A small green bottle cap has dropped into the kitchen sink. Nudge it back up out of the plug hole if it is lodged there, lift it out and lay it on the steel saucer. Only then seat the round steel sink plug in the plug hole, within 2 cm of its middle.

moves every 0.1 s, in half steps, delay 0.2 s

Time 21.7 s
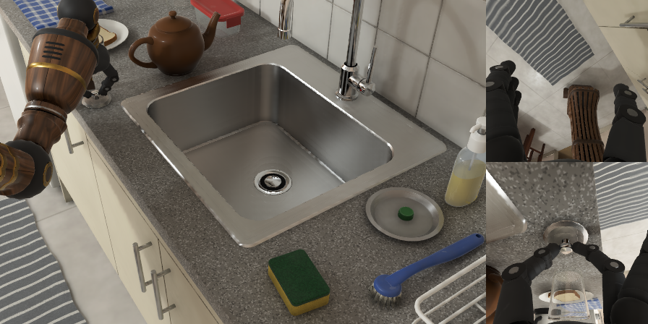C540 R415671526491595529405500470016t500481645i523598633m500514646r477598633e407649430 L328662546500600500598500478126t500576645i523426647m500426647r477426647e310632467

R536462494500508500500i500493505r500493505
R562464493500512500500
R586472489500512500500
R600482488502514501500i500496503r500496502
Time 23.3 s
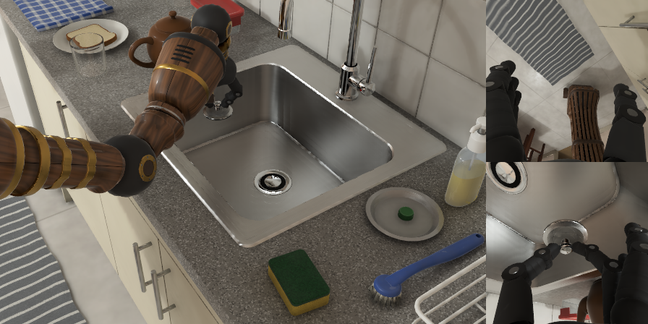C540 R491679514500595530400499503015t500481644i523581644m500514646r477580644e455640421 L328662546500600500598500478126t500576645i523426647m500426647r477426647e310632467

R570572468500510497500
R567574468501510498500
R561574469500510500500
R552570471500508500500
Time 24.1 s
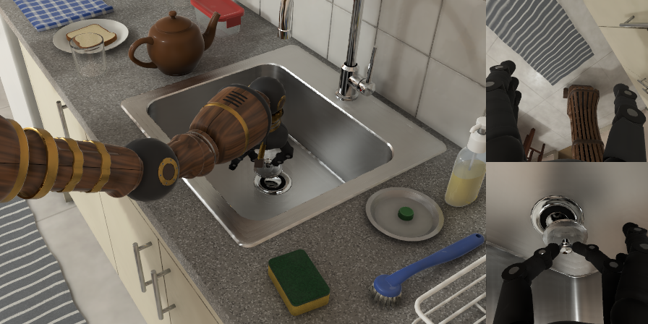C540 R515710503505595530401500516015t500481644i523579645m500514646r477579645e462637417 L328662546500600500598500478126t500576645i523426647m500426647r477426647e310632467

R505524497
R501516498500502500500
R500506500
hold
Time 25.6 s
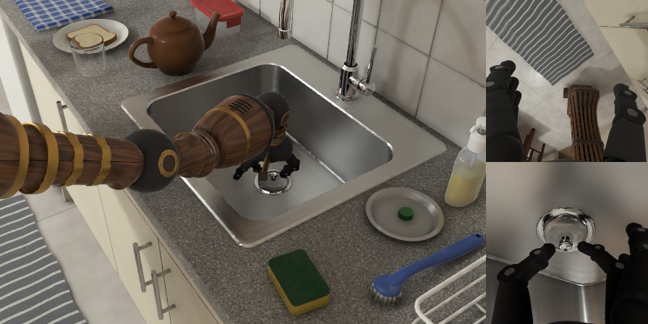C540 R516711502507594532402500520037t500472645i523588640m500526647r477588640e462638415 L328662546500600500598500478126t500576645i523426647m500426647r477426647e310632467

R498420499520520496500i500508494
R498408499522522496500r500505496
R498406499524524494500i500502498
R498408499521524494500
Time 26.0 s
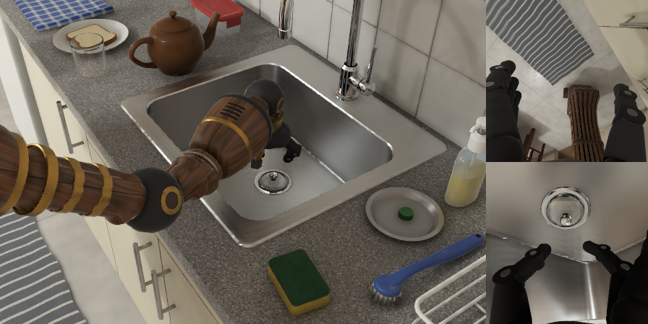C540 R517695502515589542406500533043t500469645i523601630m500530647r477600631e465646401 L328662546500600500598500478126t500576645i523426647m500426647r477426647e310632467

R499416502520520496500
R499426504520518496500i500502498
R499438504517516496500
R500448503511512496500i500503497
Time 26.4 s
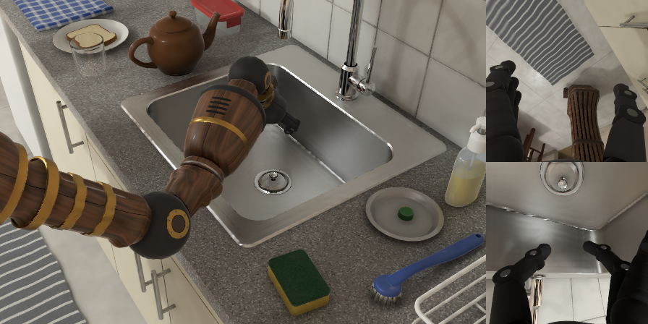C540 R516675502527581553413497549043t500469645i523600631m500530647r477602629e468647394 L328662546500600500598500478126t500576645i523426647m500426647r477426647e310632467

R500458503510510498500
R502466501510508498500
R500480500
hold
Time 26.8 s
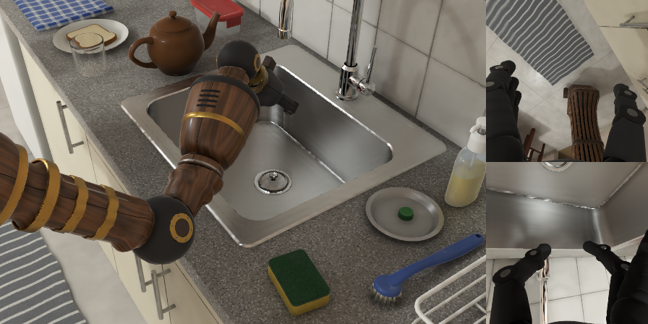C540 R516665503534575557418494556043t500469645i523600631m500530647r477602629e470646392 L328662546500600500598500478126t500576645i523426647m500426647r477426647e310632467

hold
hold
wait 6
R500498500500502500500
hold
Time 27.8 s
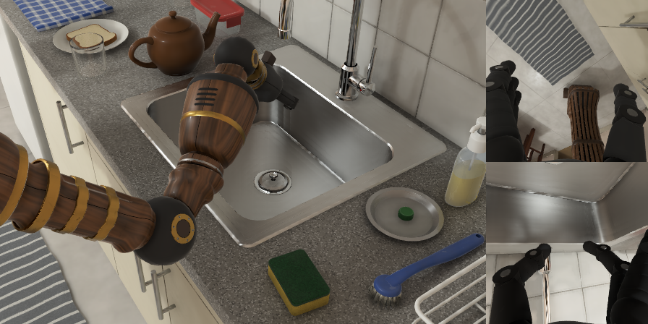C540 R516663503535574558418494557043t500469645i523600631m500530647r477602629e470646392 L328662546500600500598500478126t500576645i523426647m500426647r477426647e310632467

hold
hold
hold
hold
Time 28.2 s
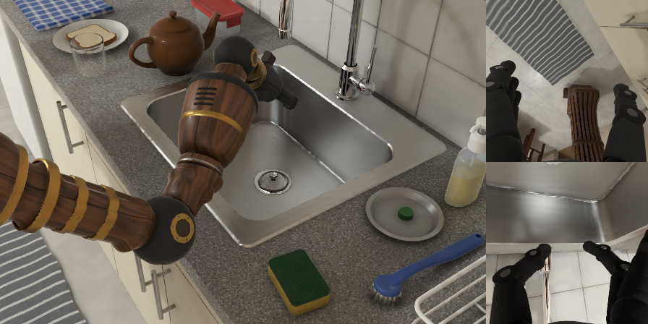C540 R516663503535574557418494558043t500469645i523600631m500530647r477602629e470646393 L328662546500600500598500478126t500576645i523426647m500426647r477426647e310632467

hold
hold
hold
hold
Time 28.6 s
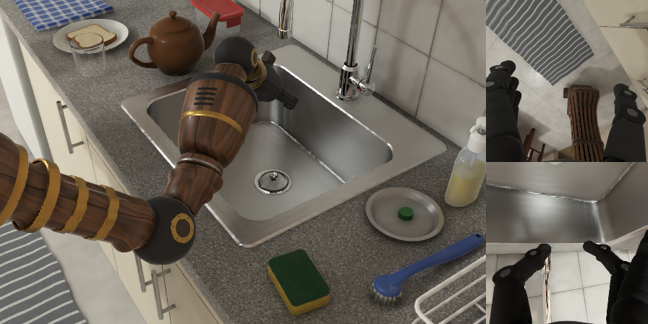C540 R516663503535574557419494558043t500469645i523600631m500530647r477602629e470646393 L328662546500600500598500478126t500576645i523426647m500426647r477426647e310632467

done
